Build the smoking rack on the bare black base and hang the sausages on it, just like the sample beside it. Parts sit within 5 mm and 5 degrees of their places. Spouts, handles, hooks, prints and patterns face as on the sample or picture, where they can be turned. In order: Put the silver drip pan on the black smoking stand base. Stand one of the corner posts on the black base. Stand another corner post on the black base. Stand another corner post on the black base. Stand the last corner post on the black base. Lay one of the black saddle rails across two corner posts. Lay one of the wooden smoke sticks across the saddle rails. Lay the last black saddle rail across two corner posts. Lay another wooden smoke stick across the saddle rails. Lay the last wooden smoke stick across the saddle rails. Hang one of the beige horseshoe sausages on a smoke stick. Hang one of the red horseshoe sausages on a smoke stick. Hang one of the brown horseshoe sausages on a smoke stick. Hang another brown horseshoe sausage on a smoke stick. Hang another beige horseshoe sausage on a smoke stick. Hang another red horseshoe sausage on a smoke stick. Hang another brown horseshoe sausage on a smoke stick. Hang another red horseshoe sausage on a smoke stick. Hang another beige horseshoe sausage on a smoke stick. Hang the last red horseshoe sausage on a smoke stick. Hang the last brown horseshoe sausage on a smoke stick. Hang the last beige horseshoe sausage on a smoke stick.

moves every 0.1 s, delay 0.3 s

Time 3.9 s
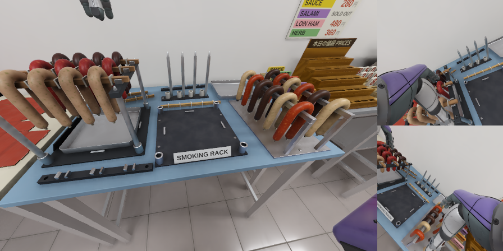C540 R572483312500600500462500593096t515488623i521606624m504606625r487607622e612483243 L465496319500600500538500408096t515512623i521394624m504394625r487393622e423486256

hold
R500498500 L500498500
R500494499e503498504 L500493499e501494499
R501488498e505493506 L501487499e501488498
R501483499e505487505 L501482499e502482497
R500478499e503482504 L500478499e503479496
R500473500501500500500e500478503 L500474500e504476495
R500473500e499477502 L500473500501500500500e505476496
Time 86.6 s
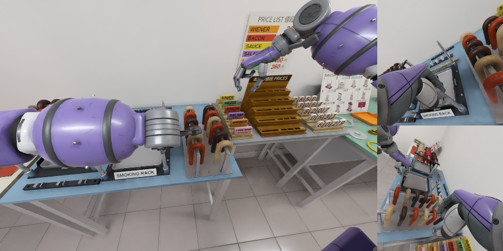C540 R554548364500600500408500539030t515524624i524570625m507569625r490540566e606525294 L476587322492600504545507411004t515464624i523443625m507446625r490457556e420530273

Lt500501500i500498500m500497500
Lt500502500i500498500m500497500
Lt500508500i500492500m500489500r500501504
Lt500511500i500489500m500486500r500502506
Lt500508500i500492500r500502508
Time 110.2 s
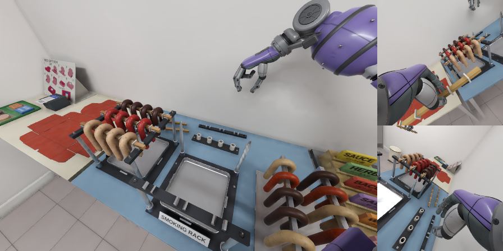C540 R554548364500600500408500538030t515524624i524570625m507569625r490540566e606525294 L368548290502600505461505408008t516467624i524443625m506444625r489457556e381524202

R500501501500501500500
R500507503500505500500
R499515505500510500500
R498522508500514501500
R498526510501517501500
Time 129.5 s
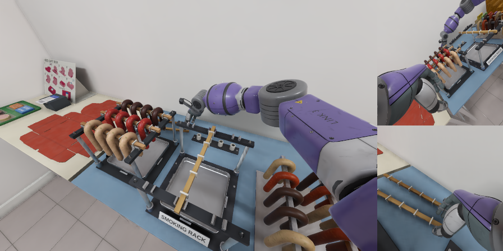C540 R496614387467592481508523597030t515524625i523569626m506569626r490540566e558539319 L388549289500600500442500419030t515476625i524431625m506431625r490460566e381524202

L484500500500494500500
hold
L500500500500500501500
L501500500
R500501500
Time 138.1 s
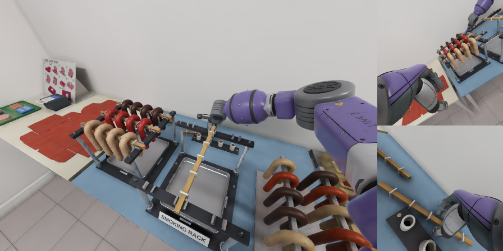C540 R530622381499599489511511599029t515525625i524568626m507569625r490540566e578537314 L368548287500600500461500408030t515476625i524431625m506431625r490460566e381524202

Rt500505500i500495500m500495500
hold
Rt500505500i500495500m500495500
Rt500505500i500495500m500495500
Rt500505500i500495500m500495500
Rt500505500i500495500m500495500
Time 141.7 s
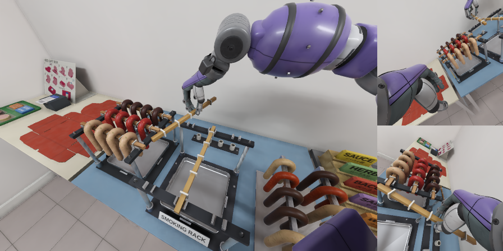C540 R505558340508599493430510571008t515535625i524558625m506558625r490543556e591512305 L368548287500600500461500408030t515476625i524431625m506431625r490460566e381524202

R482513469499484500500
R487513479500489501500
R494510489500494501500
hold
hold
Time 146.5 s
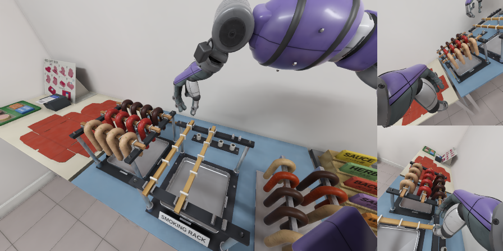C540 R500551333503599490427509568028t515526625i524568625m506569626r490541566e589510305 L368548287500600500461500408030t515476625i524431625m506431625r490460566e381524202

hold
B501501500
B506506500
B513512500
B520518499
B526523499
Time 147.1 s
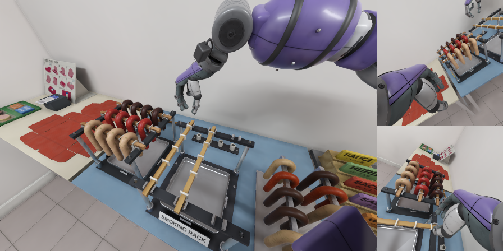C540 R500552334504599490428509569028t515526625i524568625m506569626r490541566e589510305 L368548287500600500461500408030t515476625i524431625m506431625r490460566e381524202

B531528499
B535531499
B537534499
B539536500
B539536500
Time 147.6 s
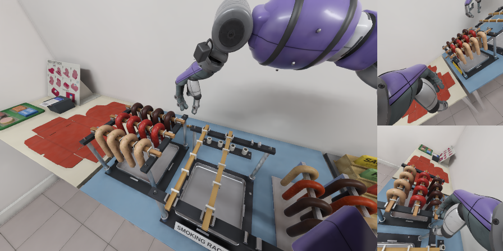C540 R500552334504599490428509569028t515526625i524568625m506569626r490541566e591510304 L368548287500600500462500408030t515476625i524431625m506431625r490460566e383524201

B538534499
B536532499
B532529499
B527525499
B522520499
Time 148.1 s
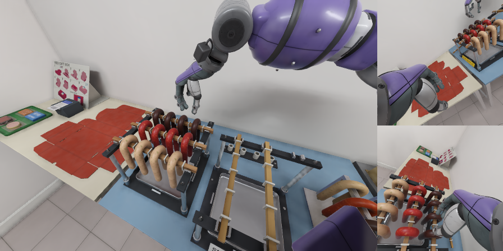C540 R501552334504599490428510569028t515526625i524568625m506569626r490541566e592510304 L368548287500600500461500408030t515476625i524431625m506431625r490460566e384524201

B516515500
B510508500
hold
hold
hold
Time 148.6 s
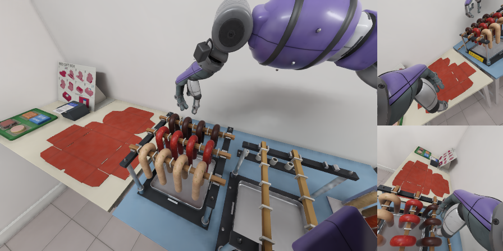C540 R501552334504599490428510569028t515526625i524568625m506569626r490541566e591509304 L368548287500600500461500408030t515476625i524431625m506431625r490460566e382524202

hold
hold
hold
hold
R507505513500505500500
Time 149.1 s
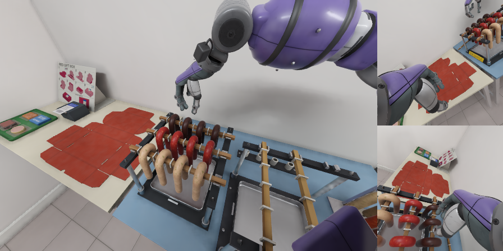C540 R500552334504599490428509569028t515526625i524568625m506569626r490541566e589510305 L368548287500600500461500408030t515476625i524431625m506431625r490460566e381524202

R513511527500511500500
R517517536500515499500
R519522540501517499500
R519528538501518499500
R518533534501519499500e497508504
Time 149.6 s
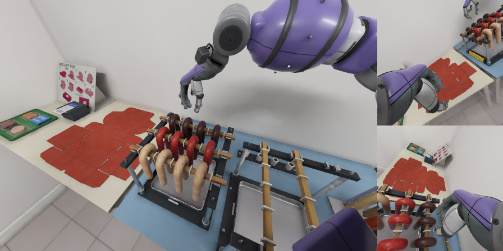C540 R504555342503599490436510576028t515526625i524568625m506569626r490541566e590511305 L368548287500600500461500408030t515476625i524431625m506431625r490460566e381524202

R515538530501519499500e494509506
R514542527501519499500e493511507
R513544525500518499500
R512544524500518499500
R512544523501519499500
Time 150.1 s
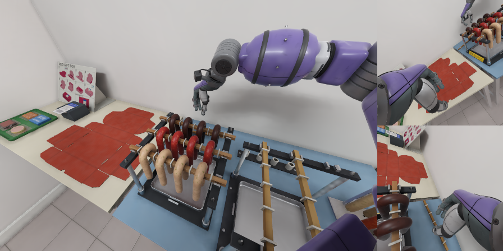C540 R513572360501599490465510593028t515526625i524568625m506569626r490541566e589516307 L368548287500600500461500408030t515476625i524431625m506431625r490460566e381524202

R512542523501518499500
R513543523501518500500e483516510
R512543523501518500500e479516511
R509537519500515499500
R507531514500512499500
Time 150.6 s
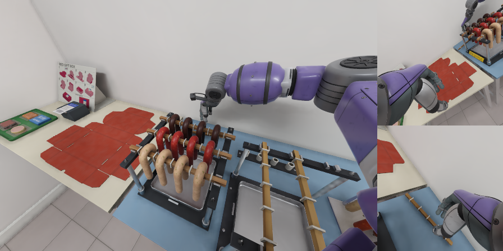C540 R520595374499599489499511599028t515526625i524568625m506569626r490541566e582524312 L368548287500600500461500408030t515476625i524431625m506431625r490460566e381524202

R504517508501507500500
hold
R500500500
hold
hold
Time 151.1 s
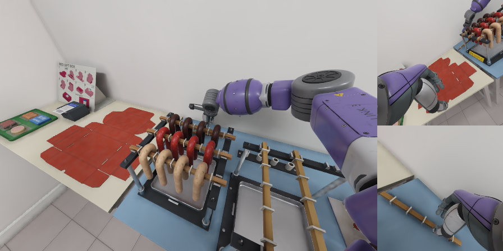C540 R524611381498599490520511597028t515526625i524568625m506569626r490541566e574532316 L368548287500600500461500408030t515476625i524431625m506431625r490460566e381524202

Re496493502
Re494486502
Re493485502
Re491483502
hold
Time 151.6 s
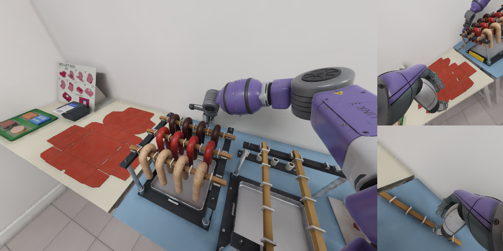C540 R523611381498599490520510597028t515526625i524568625m506569626r490541566e573531316 L368548287500600500461500408030t515476625i524431625m506431625r490460566e381524202

hold
Re497498501
hold
hold
hold
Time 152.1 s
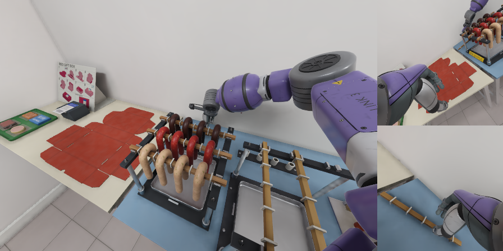C540 R524610381498599490520510597028t515526625i524568625m506569626r490541566e570525317 L368548287500600500461500408030t515476625i524431625m506431625r490460566e381524202

R501502501
R501505501e502507500
R500511500499500500500e502513500
R500515500e500517501
R500510500
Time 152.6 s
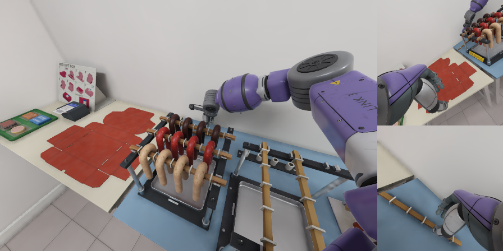C540 R524611381498599490520510597028t515526625i524568625m506569626r490541566e570525317 L368548287500600500461500408030t515476625i524431625m506431625r490460566e381524202

hold
hold
R499505500501500500500
R499510500e500510500
R500513500e500513500
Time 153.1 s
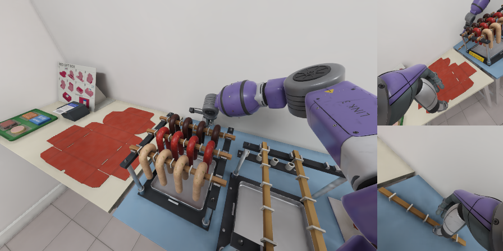C540 R524616381498599489520511597028t515526625i524568625m506569626r490541566e570530317 L368548287500600500461500408030t515476625i524431625m506431625r490460566e381524202

R501513500e498512501
R500513499e497509501
R499511500e498508500
R500507500e499506500
Re499501500
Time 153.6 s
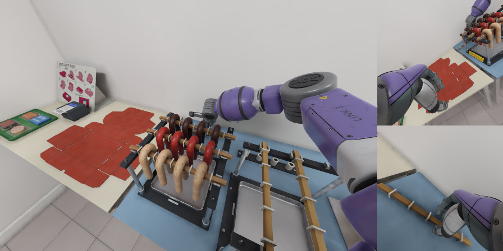C540 R523621381498599490520510597028t515526625i524568625m506569626r490541566e570534317 L368548287500600500461500408030t515476625i524431625m506431625r490460566e381524202

hold
Ri500501500
Rt500504500i500498500m500497500
Rt500506500i500496500m500495500
Rt500506500
Rt500505500i500496500m500495500
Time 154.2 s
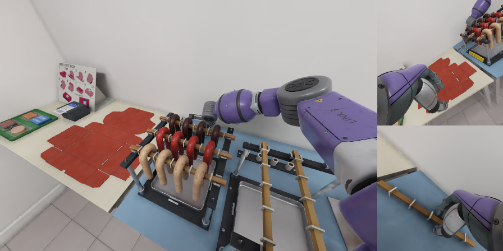C540 R523623382498600490520510597027t515526625i524567625m506568625r490541566e569536317 L368548287500600500461500408030t515476625i524431625m506431625r490460566e381524202

Rt500505500i500496500m500495500
Rt500505500i500496500m500495500
Rt500505500i500496500m500495500
Rt500501500i500496501m501500500
Rt500500499i500496500
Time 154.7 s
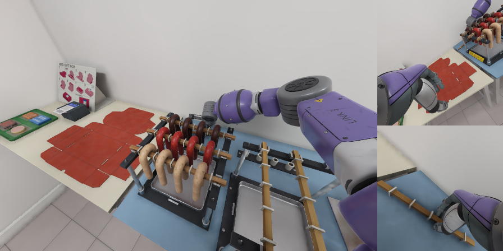C540 R523623382498600490520510597013t515533625i524562625m506561625r490541566e569536317 L368548287500600500461500408030t515476625i524431625m506431625r490460566e381524202

Rt500506498i500500499m500498499
Rt501511497i499499498m499495498r500500499
Rt501513497i499498499m499494498r500500497
R500499500i499496499
R500486500500499499500t501510497r500500497
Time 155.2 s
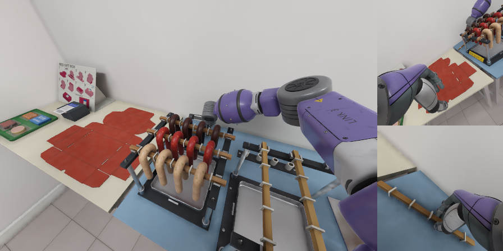C540 R523623382498600490520510597010t515534625i524558625m507559625r490541566e569536317 L368548287500600500461500408030t515476625i524431625m506431625r490460566e381524202

R498471501500497499500r500500497
R491458502500492500500
R485451502500486500500r500500497
R482448503500482500500e504475498
R481449503499481500500r500501497e501476498
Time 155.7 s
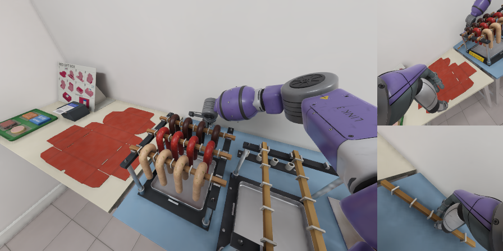C540 R523618381499600490518510598008t515537625i524560625m506559626r490541562e571533317 L368548287500600500461500408030t515476625i524431625m506431625r490460566e381524202

R481450501499481500500e500479498
R481450501500481501500e500482498
R482452500500481501500t500509497r500501498e499485499
R483454498500481500500e497485498
R483454496500481500500
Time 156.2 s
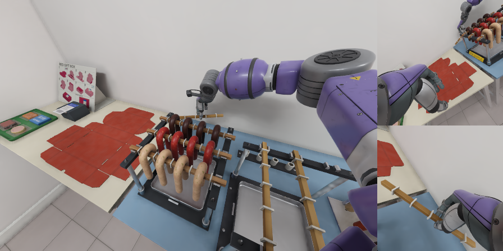C540 R514591383502599490487510599008t515536625i524560625m506559626r490542557e573522316 L368548287500600500461500408030t515476625i524431625m506431625r490460566e381524202

R483455493500481500500
R485457489500481500500
R487461483500481500500
R490469475500481500500
R493479469499482500500e512492493
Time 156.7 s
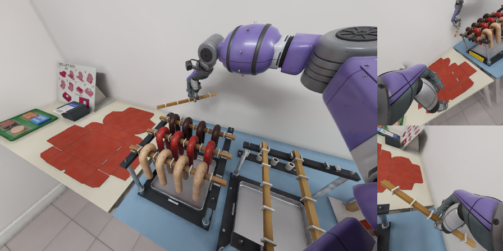C540 R505566381505600492454510588008t515536625i524560625m506559626r490543556e571514315 L368548287500600500461500408030t515476625i524431625m506431625r490460566e381524202

R495493471499485500500e512496494
R496505477499488500500
R498508487500493500500
R499503496
R500500500499500500500
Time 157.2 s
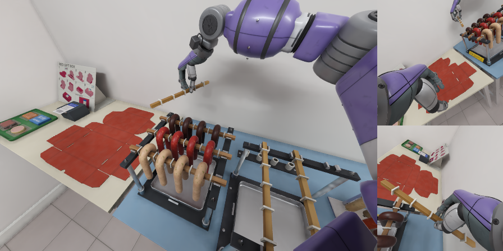C540 R500551368507600494427510568008t515536625i524560625m506559626r490543556e575509312 L368548287500600500461500408030t515476625i524431625m506431625r490460566e381524202

hold
hold
R500501500
B497500494
B492500484
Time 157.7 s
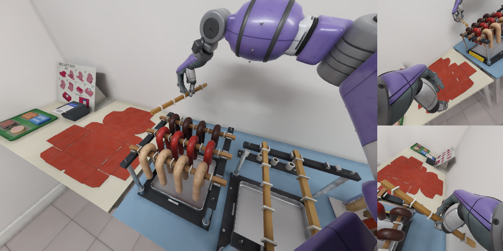C540 R499553364508599494423510564008t515536625i524560625m506559626r490543556e577510312 L368548287500600500461500408030t515476625i524431625m506431625r490460566e381524202

B486499472
Rt499509497r500501500 B480499461
B475500452
B470500442
B467500435
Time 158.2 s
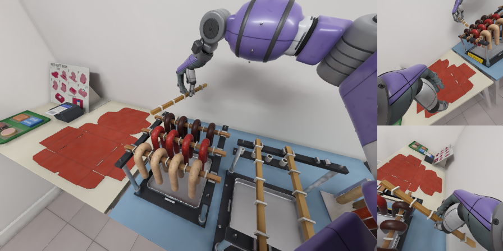C540 R500554364508599493424511564008t515536625i524560625m506559626r490543556e577510312 L368548287500600499461500408030t515476625i524431625m506431625r490460566e382524202

R500499499 B464501428
B462501425
B460501422
B460501421
B460501421
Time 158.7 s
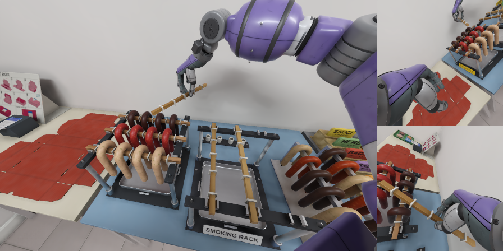C540 R499553364508599493424510564008t514536625i524559625m506559626r490543556e576510312 L368548287500600499461499408030t515476625i524431625m506431625r490460566e381524202

B462501425
B463501428
B466500433
B471500442
B476500451
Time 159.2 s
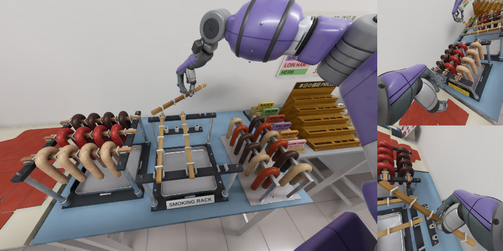C540 R499553364508599494424510564008t514536625i524559625m506559626r490543556e576510312 L368548287500600499461499408030t515476625i524431625m506431625r490460566e381524202

B480500461
B485500471
B491500482
Rt500509498m500494497
hold
